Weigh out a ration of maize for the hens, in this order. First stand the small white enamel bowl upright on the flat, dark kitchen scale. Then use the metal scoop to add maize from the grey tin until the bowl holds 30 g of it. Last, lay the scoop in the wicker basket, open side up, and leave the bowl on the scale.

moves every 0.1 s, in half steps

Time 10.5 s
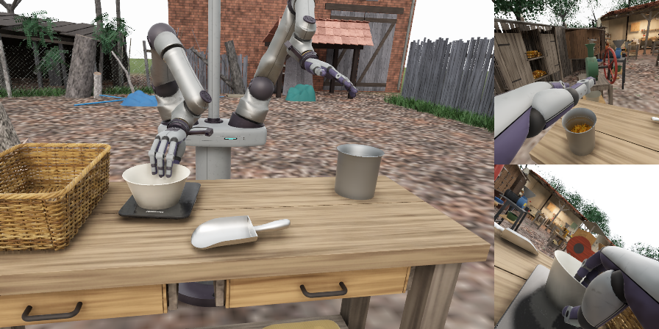C519 R448577467493585447489447416032t517527637i525576638m505576638r486577633 L553529517481583448422519560041t576398589i533345610m506335617r479348615

Lt482481489m500494493r499493493
Lt493495497i499506506m500500499r500498497
Lt501501502i497527517m500519514r501509507
Lt504504503i495542517m500541520r503531517
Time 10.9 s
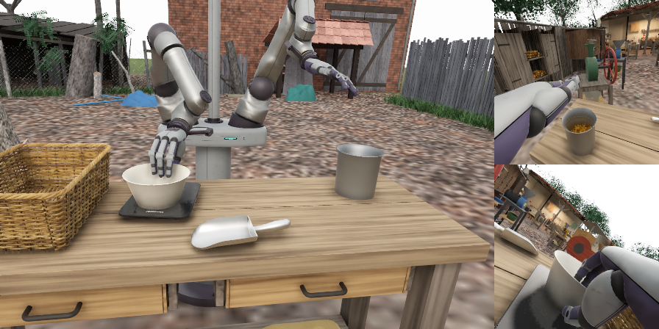C519 R448577467493585447489447416032t517527637i525576638m506576638r486577633 L553529517481583448422519560026t565388584i532354618m506338618r479347613

Lt504505504i495547508m500552516r504543515
Lt503504502m500543506r504542507
Lt504503500r502527502
Lt503502501i500504499m500511499r501514500
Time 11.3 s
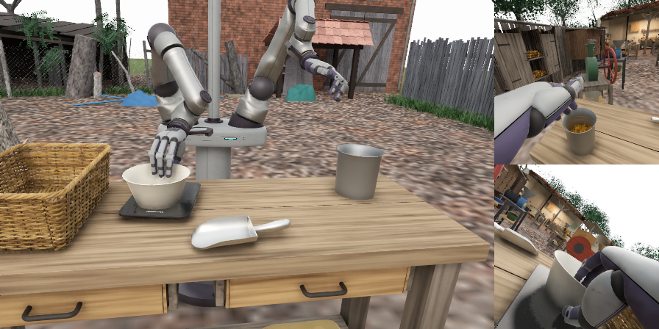C519 R448577467493585447489447416032t517527637i525576638m506576638r486577633 L553529517481583448422519560000t570394587i527401626m506394634r484398628

Lr501508499
Li499505503m500498502r500503503
Li499505503m500494502r500496502
Li499506503m500493501r499494501
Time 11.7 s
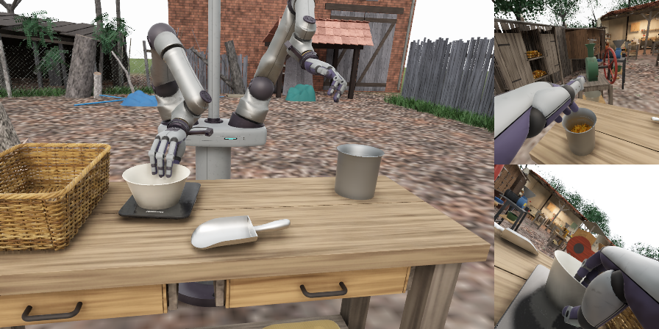C519 R448577467493585447489447416032t517527637i525576638m506576638r486577633 L553529517481583448422519560000t571395588i527405628m506393635r484401630

Li499506503m500493501r499492501
Li499506503m500494501r499494501
Li499506503m500495501r500495501
Li500502502m500495501r500495501
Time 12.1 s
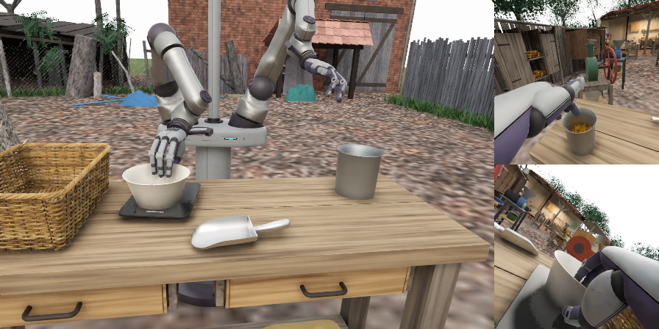C519 R448577467493585447489447416032t517527637i525576638m505576638r486577633 L553529517481583448422519560000t571395588i526413632m505385636r483392631

Li500499502m500495501r500495500
Li500497502m500495501r500494500
Li500496502m500495500r500495500
Li500496502m500496500r500495500
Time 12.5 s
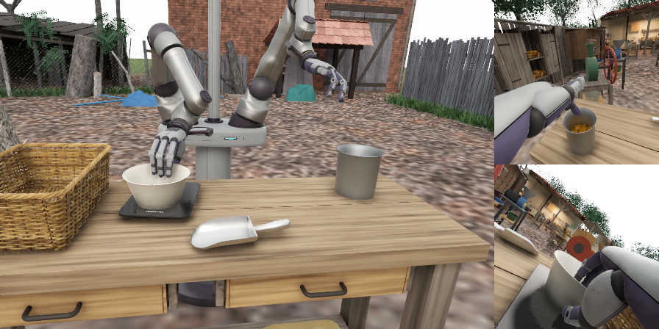C519 R448577467493585447489447416032t517527637i525576638m506576638r486577633 L553529517481583448422519560000t571395588i526410635m505379637r482386631

Li500495501r500495500
Li500495501r500495500
Li500498501r500497501
Li500503502r500497501
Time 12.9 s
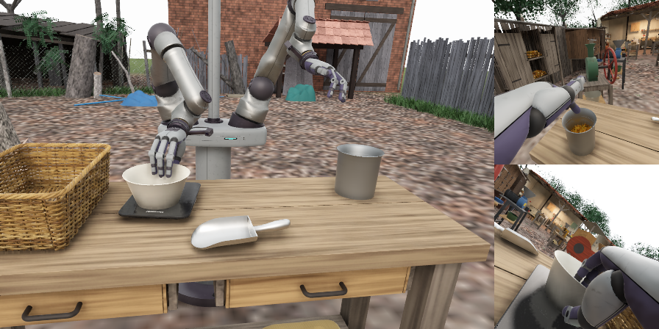C519 R448577467493585447489447416032t517527637i525576638m506576638r486577633 L553529517481583448422519560000t571395588i527405636m505376637r482380632

Li501491500r500496500
Li501489499
Li501488499
Li501493500
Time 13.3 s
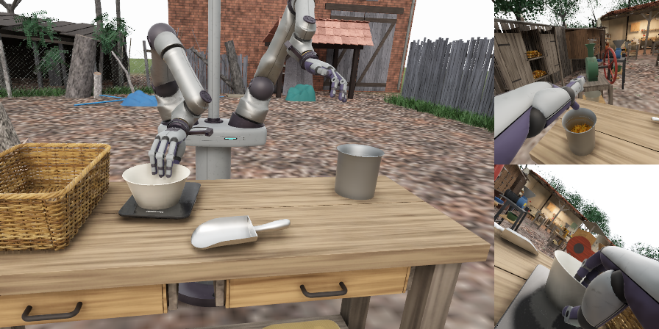C519 R448577467493585447489447416032t517527637i525576638m505576638r486577633 L553529517481583448422519560000t571395588i528394636m505376637r482376632

Li500495500
Li500495500
Li501495499
Li501495499
Li501495499
hold
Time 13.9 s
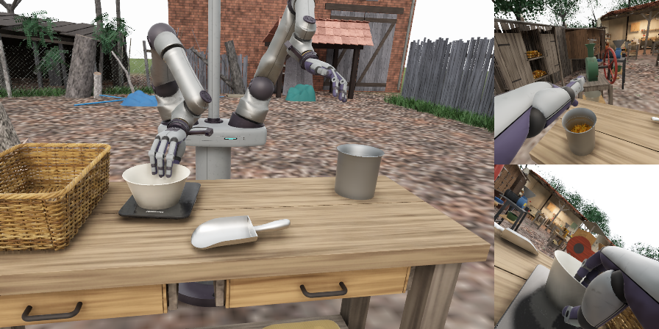C519 R448577467493585447489447416032t517527637i525576638m505576638r486577633 L553529517481583448422519560000t571395588i529384635m505376637r482376632

Li500497499
R500498500 L500500498i500496499
R500488502 L496502494498506504500
R500476506 L491506487499512508500
R501460512 L486510473497522512500i500497499
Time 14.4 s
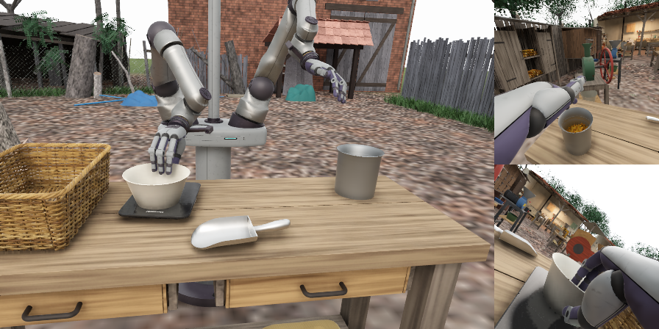C519 R448575467493585447489447416032t517527637i525576638m505576638r486577633 L552529516478583448424518562001t571395588i529379634m505376637r482376632

R497448516 L479512461493530517500i500497499
R483436519498498502500 L472512454490538521500i500497499
R462430523494494504500 L468510448490544523500i500497499
R436432525490488505500 L468510452493544519500i500497499
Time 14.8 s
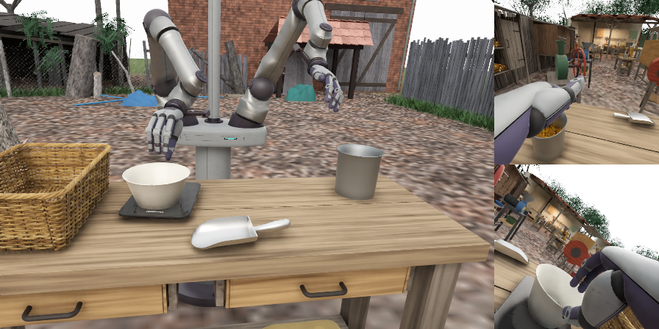C519 R445563471493584446491445417032t517527637i525576638m505576638r486577633 L546532508455576452439513578002t571395588i529376633m505376637r482376632

R416442524488482507500 L467512458499540512500i500497499
R410448529488476507500 L469516460506534506500i500498499
R413454537490470505500 L471520458512530497500
R427464540494466504500 L471518458515522489500
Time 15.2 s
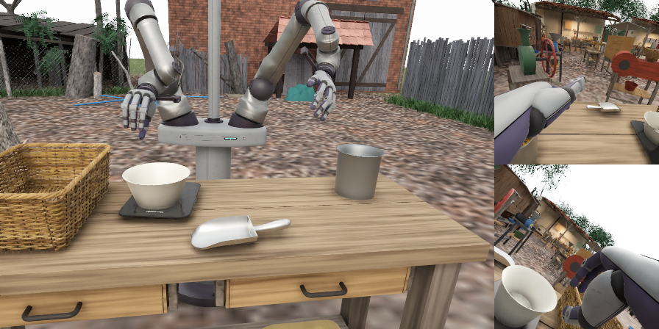C519 R425549478500578438509438422032t517527637i525576638m506576638r486577633 L537536498437573473467506594004t571395588i530372632m505376637r482376632

R437470541496464506500 L470518454515518483500
R443478540500464506500 L468516448512514479500
R447488538505466508500 L468518446512510477500
R444496534509468511500 L466520444510506477500
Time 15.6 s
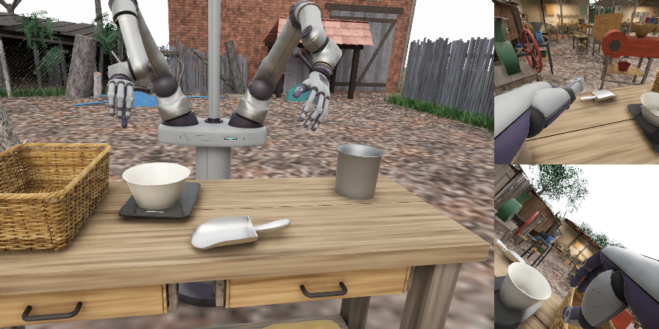C519 R413544487512579440532439427032t517527637i525576638m505576638r486577633 L530540488446584489478499598004t571395588i530372632m506376637r482376632

R440502533513472515500 L464522443508504475500
R432508527515478519500 L461522441504502474500
R421514522516480523500 L461522439502502474500
R411520519518486525500 L459526439500500474500
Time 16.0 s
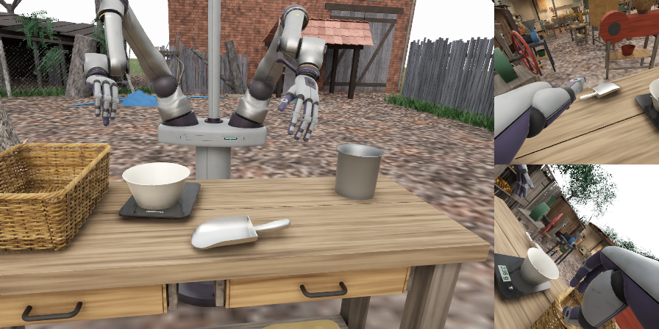C519 R397546493510587451553454429032t517527637i525576638m506576638r486577633 L523546476463593495481497598004t571395588i530372632m506376637r482376632

R407524515518492527500 L459528439498498476500
R407522513518496527500 L455530437494498476500
R415520510516498525500 L455534437492498477500
R436514509509500519500 L453534437489500481500
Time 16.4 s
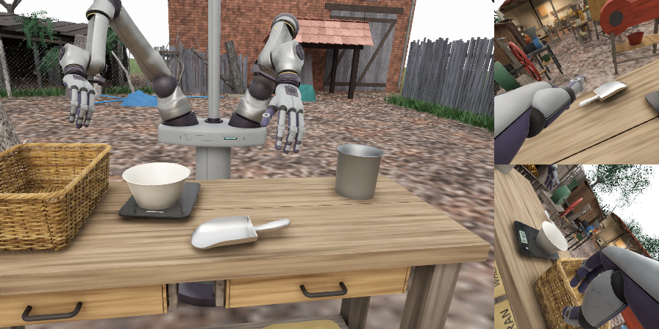C519 R376551497494593463562475426032t517527637i525576638m506576638r486577633 L514552463480598493480503598004t571395588i530372632m505376637r482376632

R462508505505500512500 L453538437487500483500
R482502501 L453542437483498485500
L453544439481500487500
L453546441479502492500
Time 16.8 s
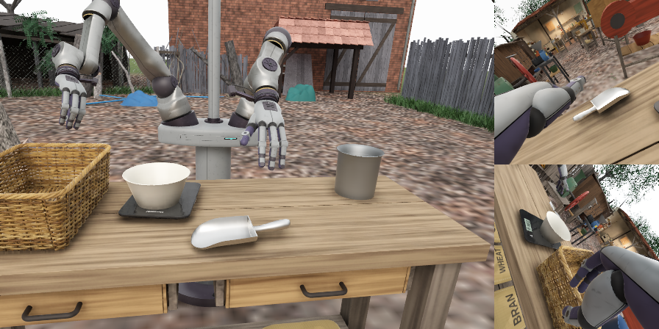C519 R371552497489593465563479425032t517527637i525576638m506576638r486577633 L504561449492598482480516597004t571395588i530372632m506376637r482376632

L452548443478504496500
L452552447478504498500
L452554451478506500500
L459552459480508502500
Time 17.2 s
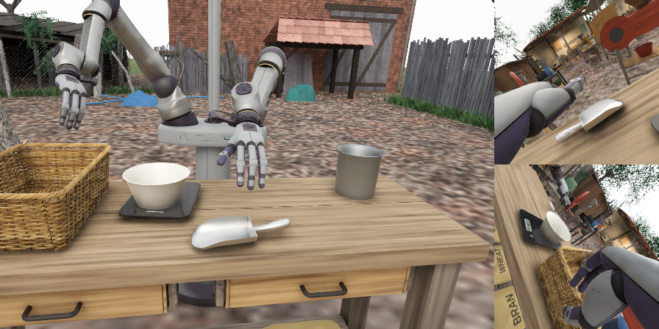C519 R371552497489593465563479426032t517527637i525576638m506576638r486577633 L493572437494594466484532593004t571395588i530372632m506376637r482376632

L468546468484508501500
L474534478490506501500
L483526485494504500500
L493512492
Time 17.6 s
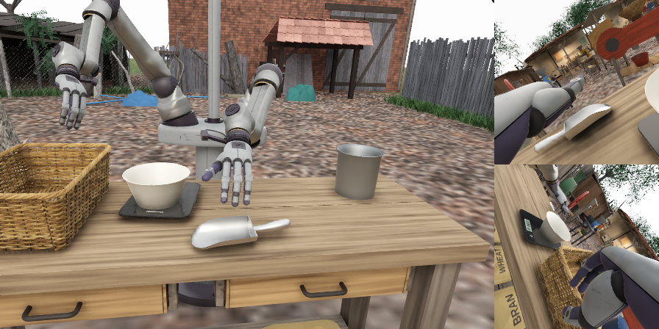C519 R371552497489593465563479426032t517527637i525576638m506576638r486577633 L487580431493591459488540591004t571395588i530372632m506376637r482376632

hold
hold
hold
L500508496
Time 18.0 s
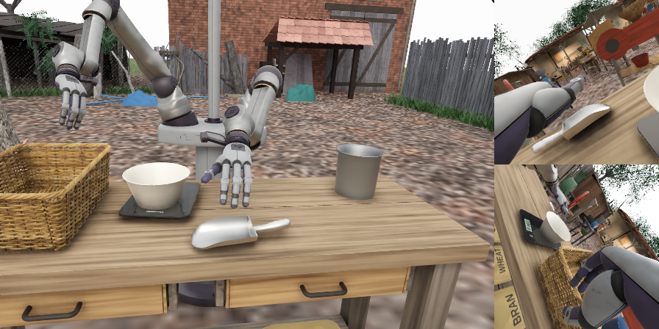C519 R371552497489593465563479426032t517527637i525576638m505576638r486577633 L487580431492591459488540591004t571395588i530372632m506376637r482376632

L499518492500498500500
L497534488500496500500
L495544486500496498500
L495548488500496498500
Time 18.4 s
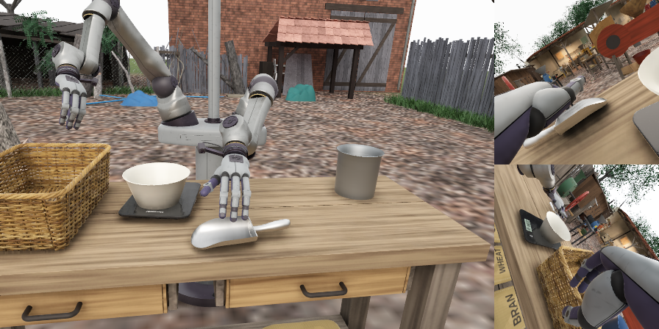C519 R371552497489593465563479426032t517527637i525576638m505576638r486577633 L486588429494591459487540591004t571395588i530372632m506376637r482376632

L499544492
L502538494
L500532496
L498524498
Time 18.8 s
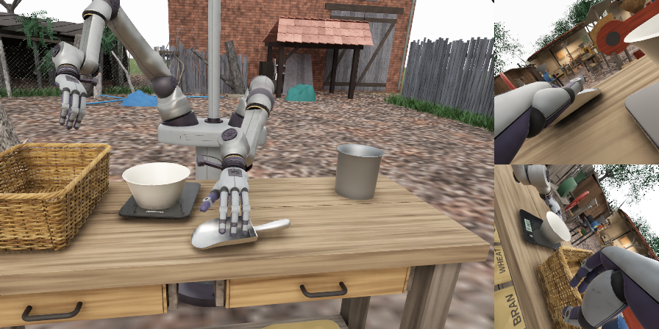C519 R371552497489593465563479426032t517527637i525576638m506576638r486577633 L486596428494591459486540590004t571395588i530372632m506376637r482376632

L500516500
L502508506500498500500
L507506514502496500500i500499500m500502501
L512506523504494500500i500499499m500504502
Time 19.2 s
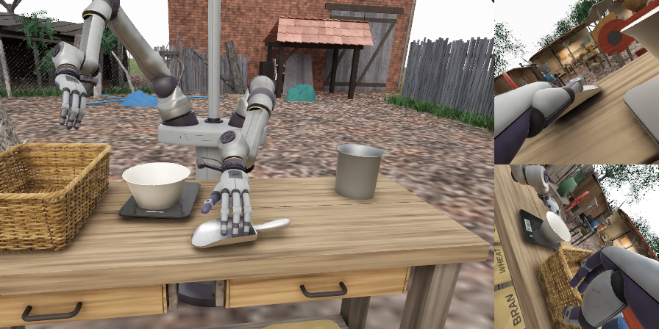C519 R371552497489593465563479426032t517527637i525576638m506576638r486577633 L487597429496591458484541590006t571395588i530372631m505373636r482376631

L513504535504492500500m500507502
L515504543506492500500i500501500m500511503
L518504547506492500500i500501500m500514503
L520504551506490500500m500514503
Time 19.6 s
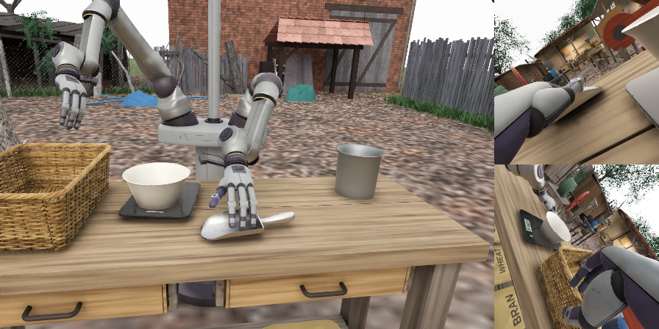C519 R371552497489593465563479426032t517527637i525576638m506576638r486577633 L490596436499591459480540589004t571395588i530372631m505376637r482376631

L522504554508488499500m500513502
L523506560508488499500i500501501m500510501
L523506560508488499500i500502501m500507501
L525506562510488499500i500500501m500502501
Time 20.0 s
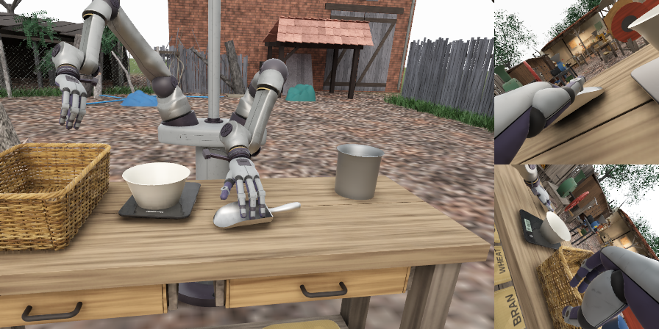C519 R371552497489593465563479426032t517527637i525576638m506576638r486577633 L496596450504592461472538588002t571395588i530373632m505380637r482376631

L523506560510488501500i500499499m500499501
L522506556508488501500m500496500
L520504551508488499500m500497500
L515504537506490500500m500500501
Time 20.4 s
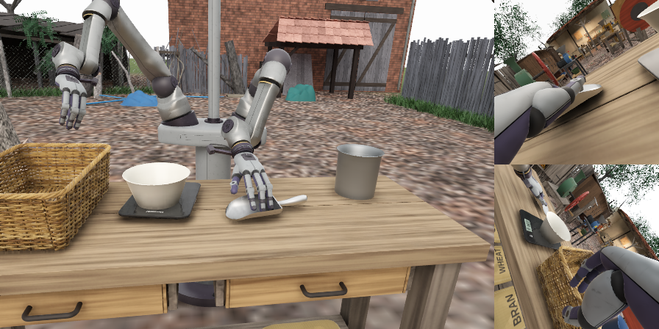C519 R371552497489593465563479426032t517527637i525576638m506576638r486577633 L500596460507593465466535587006t571395588i530372631m505372636r482376631

L510502523506494500500m500505501
L507498510m500509501
L504490500m500510502
L502472494m500511502
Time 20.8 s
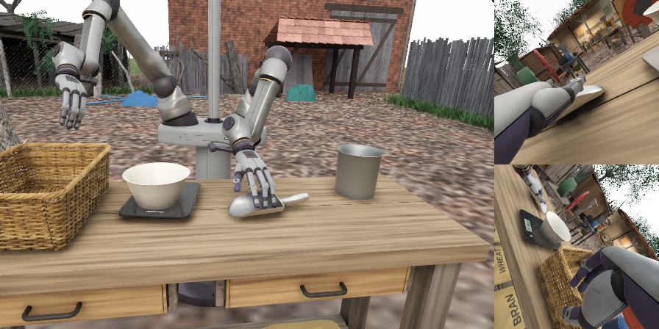C519 R371552497489593465563479426032t517527637i525576638m506576638r486577633 L502594462508594467464533587003t571395588i530372631m506379638r482376631

L501454492m500509501
L501440492m500499500
L502436496m500494499
L502448498m500493499
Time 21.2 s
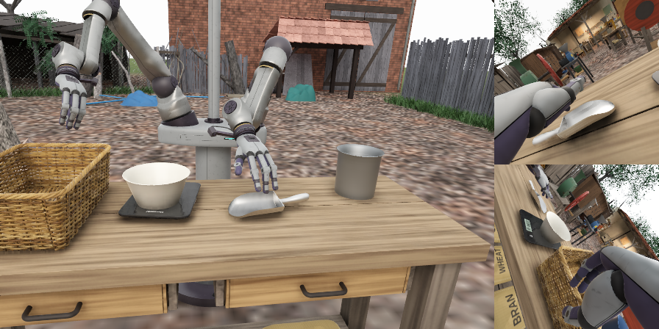C519 R371552497489593465563479426032t517527637i525576638m505576638r486577633 L502582461508594467463533587003t571395588i530372631m506380638r482376631

L500466500m500495499
L500486500
hold
hold
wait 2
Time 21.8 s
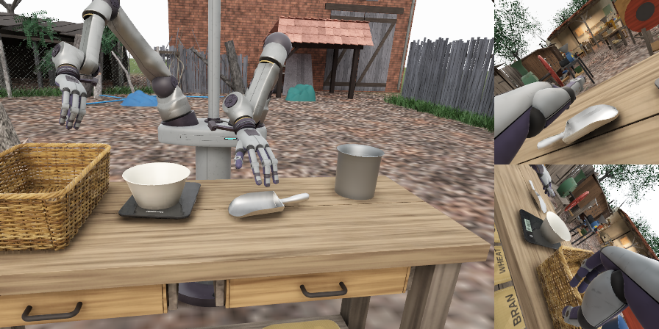C519 R371552497489593465563479426032t517527637i525576638m506576638r486577633 L502579461508594467464533587004t571395588i530372631m505376637r482376631

L500498500t507510506i500502501m500507501r500501500
Lt512538525i499507503m500535501r502519504
Lt495572543i499511505m500564487r505557498
Lt456593541i499511505m500568472r507579474
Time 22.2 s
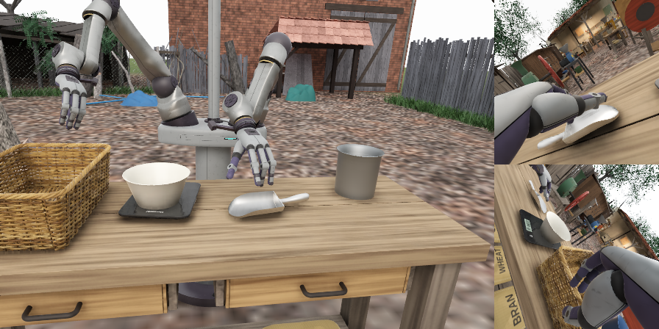C519 R371552497489593465563479426032t517527637i525576638m506576638r486577633 L502578461508594467464533587027t577448623i529380635m505428632r485417634

Lt441578523m500546466r505566460
Lt452546504m500523474
Lt480522497m500509487
Lt490508497m500504494r500505490
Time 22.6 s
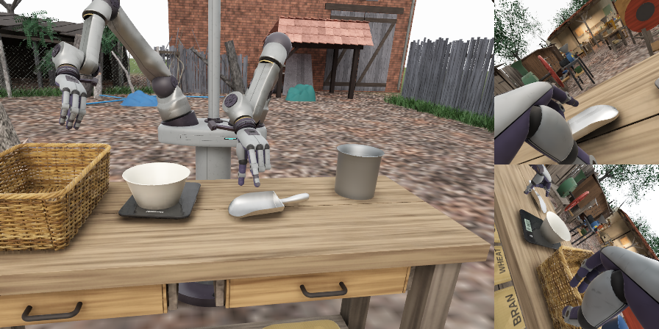C519 R371552497489593465563479426032t517527637i525576638m506576638r486577633 L502578461508594467464533587070t522511636i528385637m505462601r489467596

L502500500t495499500i500503501m500502497r500503492
L510492497502498500500t496491501i499508501
L520484494504498498500t498487501i499511500r500500497
L535478491510498497500i499511500
